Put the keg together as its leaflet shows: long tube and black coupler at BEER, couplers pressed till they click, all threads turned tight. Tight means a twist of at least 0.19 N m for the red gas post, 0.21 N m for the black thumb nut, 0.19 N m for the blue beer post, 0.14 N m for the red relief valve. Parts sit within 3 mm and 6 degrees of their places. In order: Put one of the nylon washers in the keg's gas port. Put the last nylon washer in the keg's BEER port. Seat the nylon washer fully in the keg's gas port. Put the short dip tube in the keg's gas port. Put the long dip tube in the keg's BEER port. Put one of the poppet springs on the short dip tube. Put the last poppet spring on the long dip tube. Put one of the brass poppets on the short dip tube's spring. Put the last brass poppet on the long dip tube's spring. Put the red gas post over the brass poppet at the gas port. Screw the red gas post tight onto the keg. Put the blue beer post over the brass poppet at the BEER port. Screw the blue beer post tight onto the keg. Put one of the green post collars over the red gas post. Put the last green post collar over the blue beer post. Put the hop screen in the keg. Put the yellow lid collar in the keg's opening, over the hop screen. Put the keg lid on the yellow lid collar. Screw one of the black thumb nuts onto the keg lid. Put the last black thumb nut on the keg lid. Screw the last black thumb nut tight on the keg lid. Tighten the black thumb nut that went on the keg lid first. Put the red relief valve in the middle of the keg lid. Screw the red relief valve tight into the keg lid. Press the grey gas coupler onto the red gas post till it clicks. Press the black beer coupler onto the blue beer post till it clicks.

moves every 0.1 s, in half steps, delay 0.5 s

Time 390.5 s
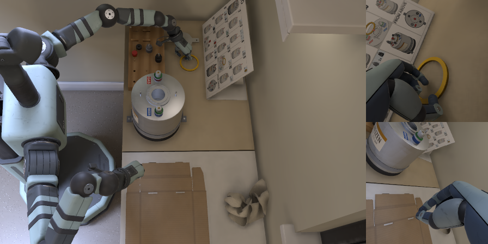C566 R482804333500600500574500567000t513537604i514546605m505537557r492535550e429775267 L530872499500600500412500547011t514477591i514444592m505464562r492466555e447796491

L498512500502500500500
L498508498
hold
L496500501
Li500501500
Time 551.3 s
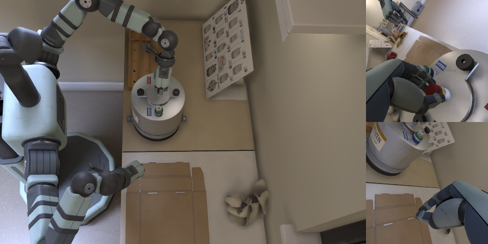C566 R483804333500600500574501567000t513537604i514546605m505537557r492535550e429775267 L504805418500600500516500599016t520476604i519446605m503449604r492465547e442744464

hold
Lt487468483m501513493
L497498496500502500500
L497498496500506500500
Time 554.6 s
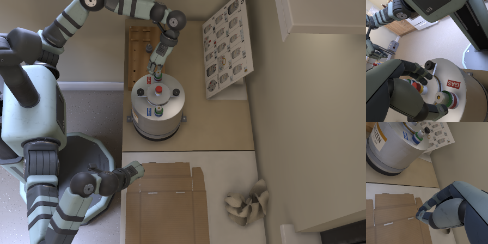C566 R482804333500600500574500567000t513537604i514546605m505537557r492535550e429775267 L500799442501600500549500587048t513491604i520431606m505431605r492466555e442748472

L487566576500476500500
L486572572502476500500
L488574570502478500500
L490574569500480500500
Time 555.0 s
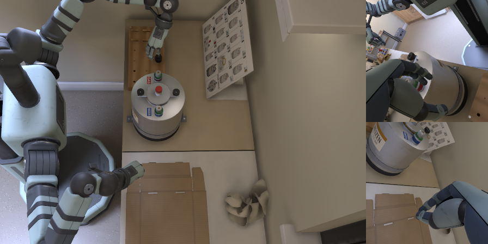C566 R482804333500600500574500567000t513537604i514546605m505537557r492535550e429775267 L497808465500600499532500595048t513491604i520431606m505431605r492466555e435750483

L489576568500480500500
L489576568500482500500
L490570559500484500500
L490562551500488500500
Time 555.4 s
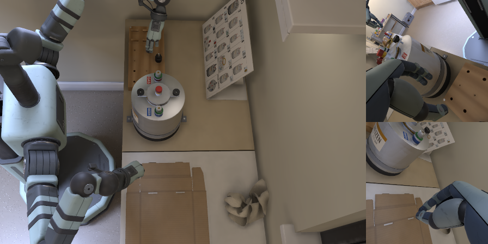C566 R482804333500600500574500567000t513537604i514546605m505537557r492535550e429775267 L494823482500600500515500599048t513491604i520431606m505431605r492466555e434755489

L494550532500494498500
L497538513
L496520503
hold
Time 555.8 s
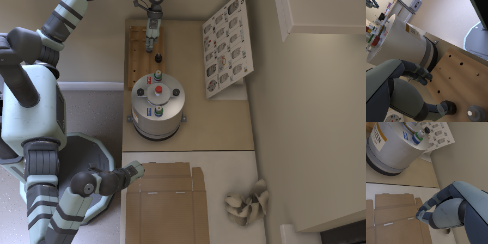C566 R482804333500600500574500567000t513537604i514546605m505537557r492535550e429775267 L492840497500600500501500600048t513491604i520431606m505431605r492466555e435766495

hold
hold
hold
hold
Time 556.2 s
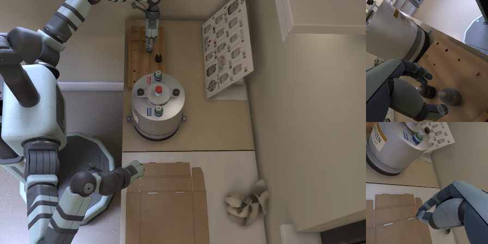C566 R482804333500600500574501567000t513537604i514546605m505537557r492535550e429775267 L491850503500600499496501600048t513491604i520431606m505431605r492466555e436773498

hold
L500498498
L499498496
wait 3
L498512498t500496500i500503499m500503500
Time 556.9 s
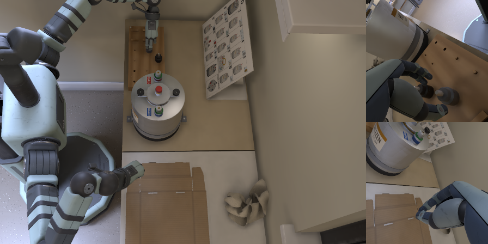C566 R482804333500600500574500567000t513537604i514546605m505537557r492535550e429775267 L491850503500600500496500600048t513491604i520431606m505431605r492466555e436773497

L498524498502498500500t500495500i500504499m500505500
L498528498t500495500i500505500
L498526498t500496500i500505500m500504500
L496522499t500496500i500505500m500504500
L498514500500500500500t500496500i500505500m500504500
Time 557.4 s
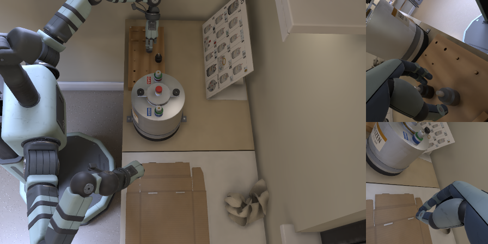C566 R482804333500600500574501567000t513537604i514546605m505537557r492535550e429775267 L491850503500600500496500600048t513491604i520431606m505431605r492466555e436772497

L498506500t500496500i500504500m500504500
L498500498500502500500t500496500i500504500m500504500
Lt500496500i500504500m500504500
L498498498500502500500t499496500i500504500m500504500
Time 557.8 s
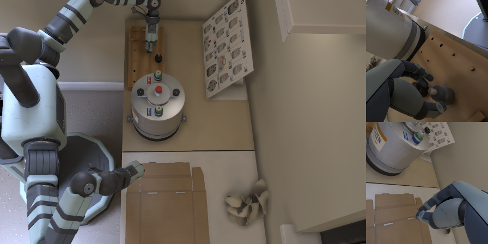C566 R482804333500600500574501567000t513537604i514546605m505537557r492535550e429775267 L491857503500600500496500600037t513485604i520437605m505436605r492466555e437776497

L498498498500502500500t499496500i500504500m500504500
L498498498500502500500t500496500i500504500m500504500
L498500498500502500500t500501500i500504500m501500500
L498500498500502500500t500497500i500501500m500501500
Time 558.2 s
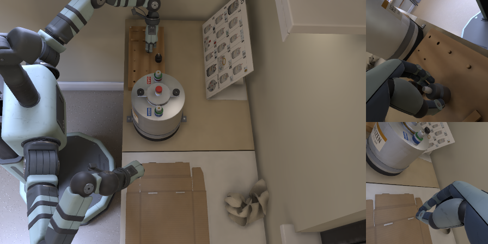C566 R482804333500600500574501567000t513537604i514546605m505537557r492535550e429775267 L491858503500600500496500600028t513482604i520441605m505440605r492466555e438777497

L498500500500502500500t501490498i499503499m500503499r500500499
Lt502483495i499505498m500506497r500500497
Lt501487497i499504499m500506498
Lt501487497i499506499m500508498
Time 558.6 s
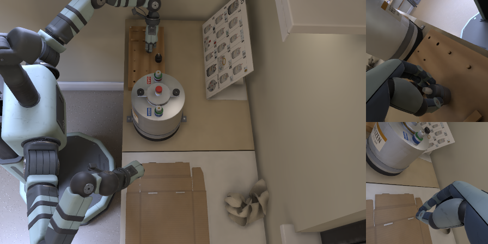C566 R482804333500600500574500567000t513537604i514546605m505537557r492535550e429775267 L491858503500600500498500600021t512479605i520446605m505445605r492466555e438777497

L498496498t501485496i499508498m499509498r500500498
L498480498t501484495i499509497m499509497r500500498
L499460494t502483494r500500498
L503440475m500509496r500500498
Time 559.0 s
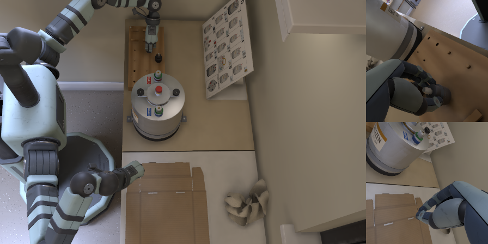C566 R482804333500600500574500567000t513537604i514546605m505537557r492535550e429775267 L491858503500600500499500600019t513477605i520446605m505444605r492466554e438777497

L505426454r500500498
L506418440
L507416433
L508416431500498500500r500499499
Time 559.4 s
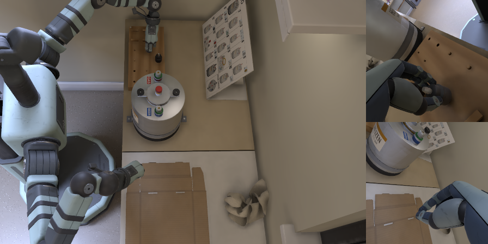C566 R483804333500600500574501567000t513537604i514546605m505537557r492535550e429775267 L491857503500600500499500600018t512476605i520447605m505445605r492466551e438776497

L510416431
L510416431
L510414431500500500500t502483495r499499499
L510414431
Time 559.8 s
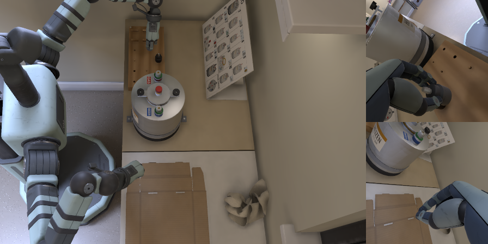C566 R482804333500600500574501567000t513537604i514546605m505537557r492535550e429775267 L492842494500600500499500600018t512476604i521447605m505445605r492466549e435764493

L510416431500498502500
L510420429
L509422427
L510428422
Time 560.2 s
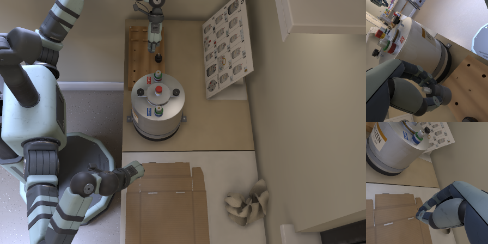C566 R482804333500600500574501567000t513537604i514546605m505537557r492535550e429775267 L495821477500600500498500600018t512476604i521447605m505445605r492465548e431749486

L513440416
L515464413500498498500
L514490418
L506512442500500500500
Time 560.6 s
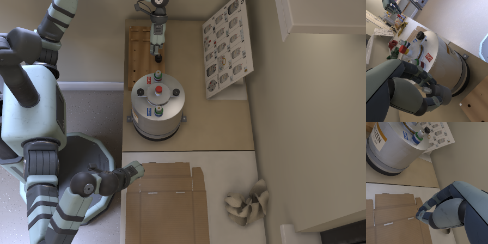C566 R482804333500600500574501567000t513537604i514546605m505537557r492535550e429775267 L498803461499600500497500600018t512476604i521447605m505445605r491464547e429743481

L502522469
L500516490
hold
L496500503
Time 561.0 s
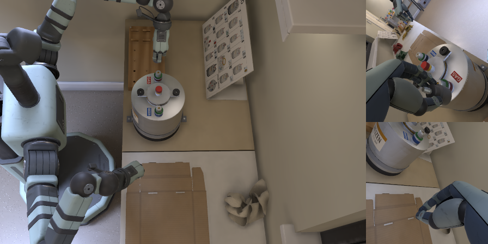C566 R482804333500600500574500567000t513537604i514546605m505537557r492535550e429775267 L502792443500600500496500600018t512476604i521447605m505445605r491464547e431740474

hold
hold
hold
hold
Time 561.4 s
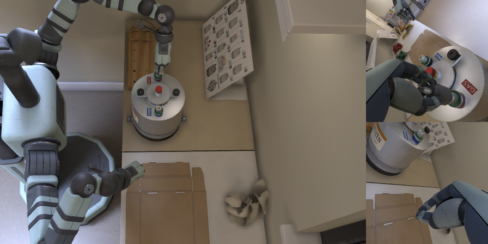C566 R483804333500600500574500567000t513537604i514546605m505537557r492535550e429775267 L503796436500600500496500600018t512476604i521447605m505445605r491464547e433740472

L496500503
L497500505
hold
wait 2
L496500501498500498500
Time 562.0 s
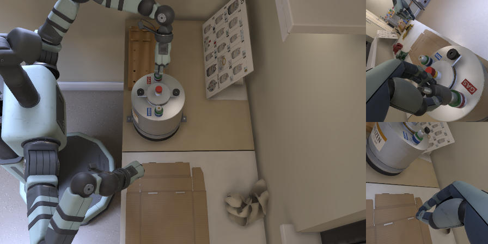C566 R482804333500600500574500567000t513537604i514546605m505537557r492535550e429775267 L503796436500600500496500600018t512476604i521447605m505445605r491464547e433740472

L496504501493500497500e498508519
L496506503491500498500
L496508503
L496506503
L498504500
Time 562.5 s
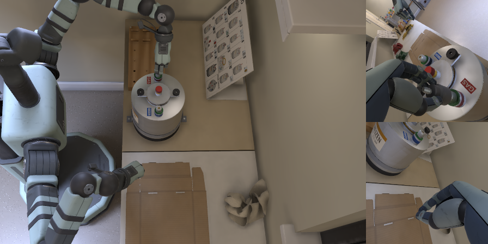C566 R483804333500600500574500567000t513537604i514546605m505537557r492535550e429775267 L503796437500600499496501600018t512476604i521447605m505445605r491464547e433740472

L498502500
L496504501
L496506501
L498508500
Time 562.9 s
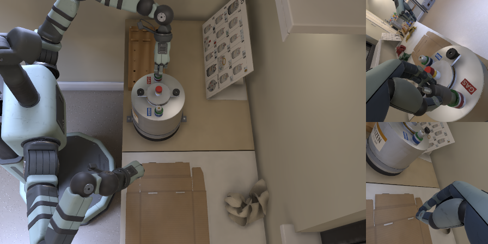C566 R482804333500600500574500567000t513537604i514546605m505537557r492535550e429775267 L503798437501600496496505600018t512476604i521447605m505445605r491464547e432742475

L498510500
L498510500
L496508501
L496506501500500498500
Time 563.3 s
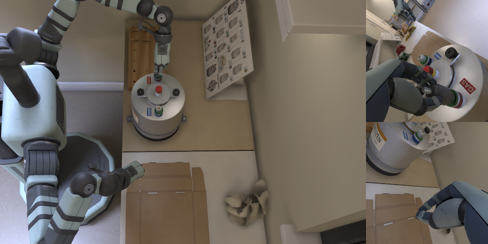C566 R482804333500600500574500567000t513537604i514546605m505537557r492535550e429775267 L503799437501600496496504600018t512476604i521447605m505445605r491464547e432742475

L498504502
L498502502
hold
hold
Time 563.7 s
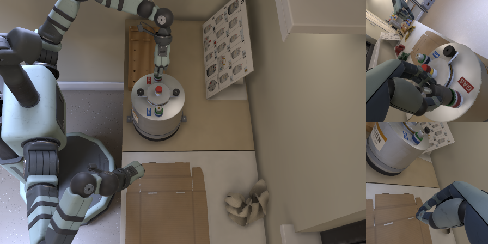C566 R483804333500600500574500567000t513537604i514546605m505537557r492535550e429775267 L503801437501600496496504600018t512476604i521447605m505445605r491464547e433742475

L498504500t503474490i497513495m499514493
L498508500t505466484i496518493m499518491
L498512500t505465483r500499500
L498516502m500518491
L500520502t505465483
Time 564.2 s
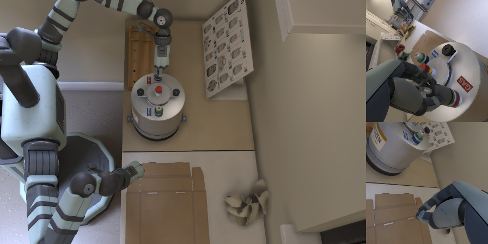C566 R482804333500600500574500567000t513537604i514546605m505537557r492535550e429775267 L503802437502600496496504600018t512477604i521447605m505445605r491464547e433742475

L500524502i499519492
L498528502
L498532502
L498538502t504464482i498517493m500517493
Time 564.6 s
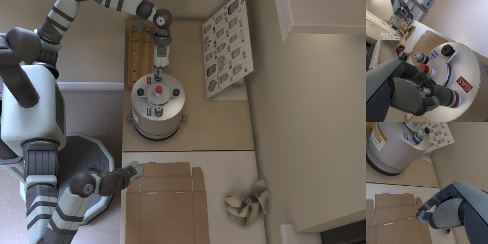C566 R482804333500600500574500567000t513537604i514546605m505537557r492535550e429775267 L502802437503600495496505600017t512476604i518447605m504446605r491464547e433742475

L498542502
L502502502500500500500
L503502504501500504500
hold
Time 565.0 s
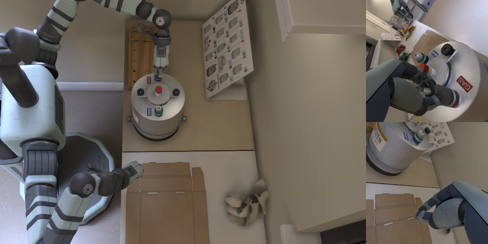C566 R482804332500600500574500567000t513537604i514546605m505537557r492535550e430775267 L503803436504600495496505600017t513477604i519448605m504446604r491464547e433742475

R498498500
hold
hold
L500504500502498502500
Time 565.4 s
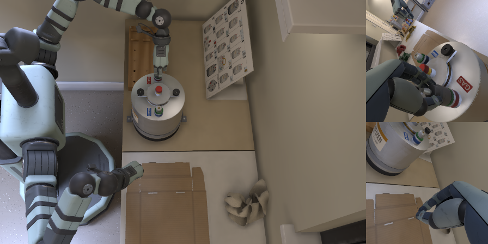C566 R482804333500600500574500567000t513537604i514546605m505537557r492535550e429775267 L502802437504600495497505600017t513476604i518448605m504447605r491464547e433742476

L500502500
L500498500
L500496502500500502500
L500494502
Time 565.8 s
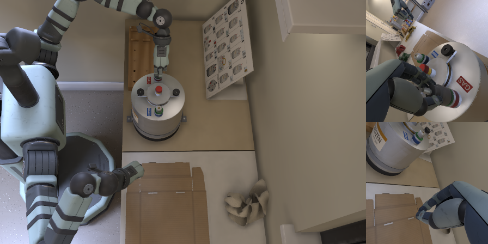C566 R482804333500600500574500567000t513537604i514546605m505537557r492535550e429775267 L502802437503600495497505600017t513476604i518447605m504447605r491464547e433742476

L500494500
hold
hold
L498498500500500500500
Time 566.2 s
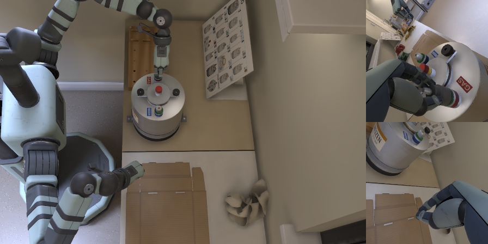C566 R482804333500600500574500567000t513537604i514546605m505537557r492535550e429775267 L502802437502600496496504600017t513476604i518447605m504446605r491464547e433742475

hold
hold
hold
Li499518492m501517491
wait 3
L494498501
Lt501470487i497514495m497514493
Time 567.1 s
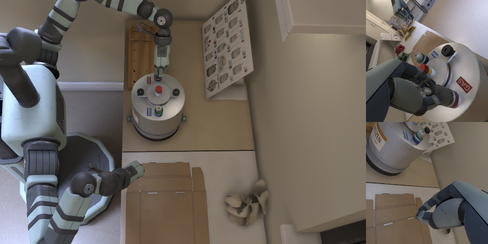C566 R482804333500600500574500567000t513537604i514546605m505537557r492535550e429775267 L502802437501600495496505600017t513476604i518447605m504446605r491464547e433742476

L496496501t500488497i499505498m498506498
L496494501502498500500t500501500i500499500m501500500
L498494500m501499500
L498494500500498498500t501501500i500499500
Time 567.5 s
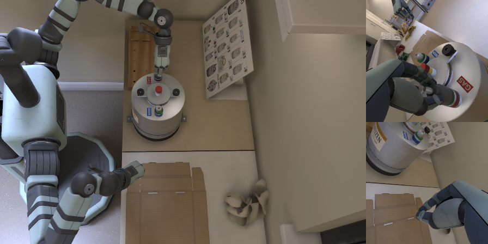C566 R483804333500600500574501567000t513537604i514546605m505537557r492535550e429775267 L503802437501600495496505600017t515477604i521448605m508447604r491464547e433742476

Lm500499500
L496500503500498500500t500501500i500498500m500498500
Lt500505499i500494500m500493500r500501502
L498498500500498500500t499507499i500491500m499491500r500502505
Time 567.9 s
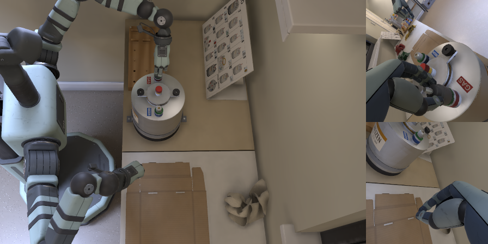C566 R483804333500600500574500567000t513537604i514546605m505537557r492535550e429775267 L503802437501600496495504600020t514479605i521447605m508445605r491464547e433742475

L498486500500498500500t498509500i499489500m498489500r501502506
L496472503t498508500i499490500m498491500r501501505
L498460509m498495500r500501503
L498454519r500500502
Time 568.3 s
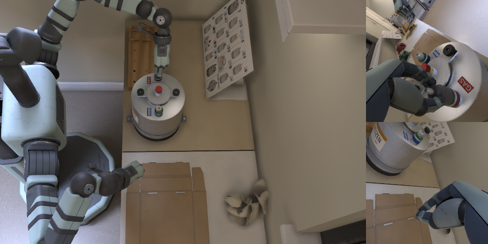C566 R482804333500600500574500567000t513537604i514546605m505537557r492535550e429775267 L503801437502600496494504600023t515480605i521445605m508443605r491464547e432741475

L497472546500496500500
L497500574500492500500r500500501
L497534584500490500500
L498558580502490502500
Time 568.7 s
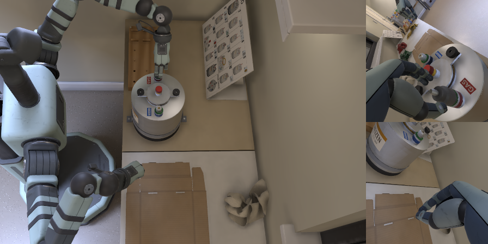C566 R482804333500600500574500567000t513537604i514546605m505537557r492535550e429775267 L503796437502600496493504600046t513490604i520432605m506431605r492466554e431741476

L499574572502488502500
L497578566502486500500
L497580564502486500500
L496582562502486502500
